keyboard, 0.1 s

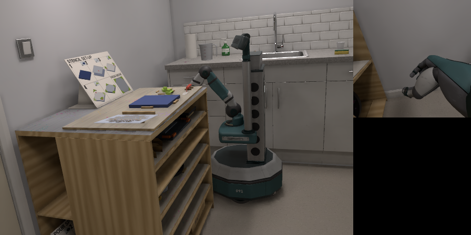R -203 769 2233, -54 73 -41, -67 -8 74, 21, tips 15 21 124, 15 72 125, 6 44 74. Base. Camera 1227, -3 28 96, 100 9 0

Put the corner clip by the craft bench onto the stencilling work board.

> a1 f29 s2 k1 j1 x1
